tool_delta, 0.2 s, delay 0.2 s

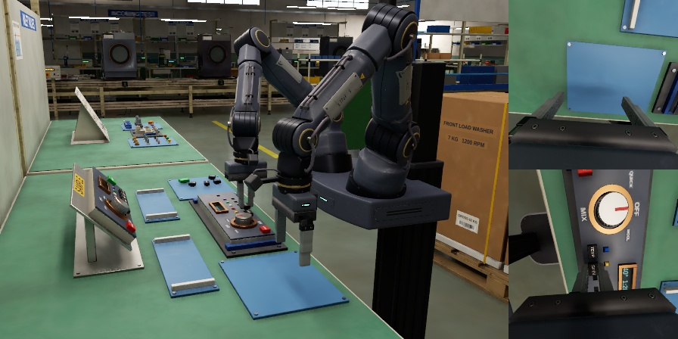R -20 421 1281, 1 100 0, -95 1 -33, 17. L 78 382 881, 0 100 0, -33 0 94, 110. Base. Camera 1302, 0 24 97, 100 -1 0

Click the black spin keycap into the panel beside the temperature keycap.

R502500501499501500492 L500500500500500500501 B500500500
